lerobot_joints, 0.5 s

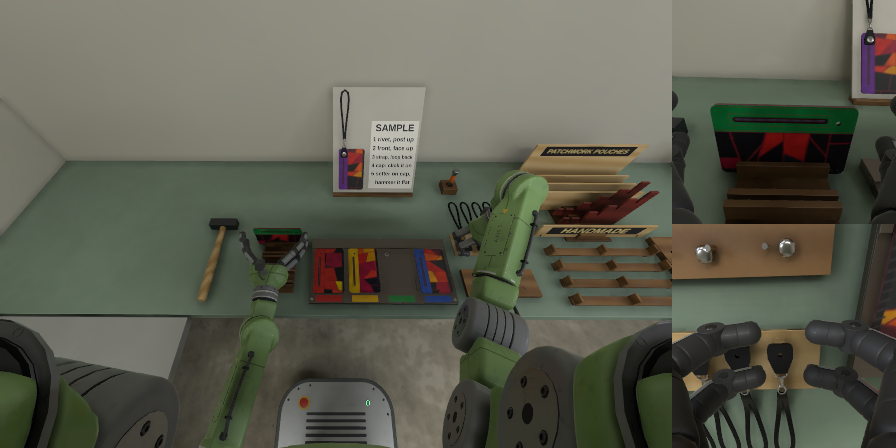R joints 25 0 54 55 126 140 11, 494 -394 857, 0 0 -100, 1 100 0, 28, tips 18 -22 131, 18 22 130, -18 22 131, -18 -22 131. L joints -9 -32 6 111 57 11 27, 502 168 910, 100 -1 0, -1 -100 0, 126, tips 18 84 141, 18 -84 141, -18 -84 141, -18 84 141. Torso joints 696. Base. Head 0 54. Camera 105 -1 1532, 58 0 -81, 0 -100 0
{"right_j1.pos": 25.4, "right_j2.pos": -0.3, "right_j3.pos": 54.1, "right_j4.pos": 55.4, "right_j5.pos": 126.1, "right_j6.pos": 140.0, "right_j7.pos": 11.1, "right_grip.pos": 22, "right_thumb_x.pos": 18.4, "right_thumb_y.pos": -22.2, "right_thumb_z.pos": 130.7, "right_index_x.pos": 18.4, "right_index_y.pos": 21.9, "right_index_z.pos": 130.5, "right_middle_x.pos": -18.4, "right_middle_y.pos": 22.0, "right_middle_z.pos": 130.7, "right_ring_x.pos": -18.4, "right_ring_y.pos": -21.9, "right_ring_z.pos": 130.7, "left_j1.pos": -9.0, "left_j2.pos": -31.8, "left_j3.pos": 5.8, "left_j4.pos": 111.2, "left_j5.pos": 57.4, "left_j6.pos": 11.4, "left_j7.pos": 27.3, "left_grip.pos": 100, "left_thumb_x.pos": 18.4, "left_thumb_y.pos": 84.1, "left_thumb_z.pos": 140.7, "left_index_x.pos": 18.4, "left_index_y.pos": -83.8, "left_index_z.pos": 140.6, "left_middle_x.pos": -18.4, "left_middle_y.pos": -84.0, "left_middle_z.pos": 140.8, "left_ring_x.pos": -18.4, "left_ring_y.pos": 83.7, "left_ring_z.pos": 141.0, "t1.pos": 695.7, "forward.pos": 0.0, "left.pos": 0.0, "turn_left.pos": 0.0, "pan.pos": 0.1, "tilt.pos": 54.4}

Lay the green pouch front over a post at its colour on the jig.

{"right_j1.pos": 25.4, "right_j2.pos": -0.2, "right_j3.pos": 54.0, "right_j4.pos": 55.3, "right_j5.pos": 126.1, "right_j6.pos": 139.9, "right_j7.pos": 11.2, "right_grip.pos": 22, "right_thumb_x.pos": 18.4, "right_thumb_y.pos": -22.2, "right_thumb_z.pos": 130.7, "right_index_x.pos": 18.4, "right_index_y.pos": 22.1, "right_index_z.pos": 130.4, "right_middle_x.pos": -18.4, "right_middle_y.pos": 22.1, "right_middle_z.pos": 130.6, "right_ring_x.pos": -18.4, "right_ring_y.pos": -21.7, "right_ring_z.pos": 130.6, "left_j1.pos": -9.2, "left_j2.pos": -27.3, "left_j3.pos": 2.7, "left_j4.pos": 108.6, "left_j5.pos": 52.0, "left_j6.pos": 13.0, "left_j7.pos": 31.9, "left_grip.pos": 100, "left_thumb_x.pos": 18.4, "left_thumb_y.pos": 83.5, "left_thumb_z.pos": 140.3, "left_index_x.pos": 18.4, "left_index_y.pos": -83.9, "left_index_z.pos": 140.5, "left_middle_x.pos": -18.4, "left_middle_y.pos": -84.2, "left_middle_z.pos": 140.7, "left_ring_x.pos": -18.4, "left_ring_y.pos": 83.8, "left_ring_z.pos": 140.9, "t1.pos": 695.7, "forward.pos": 0.0, "left.pos": 0.0, "turn_left.pos": 0.0, "pan.pos": 0.1, "tilt.pos": 54.4}
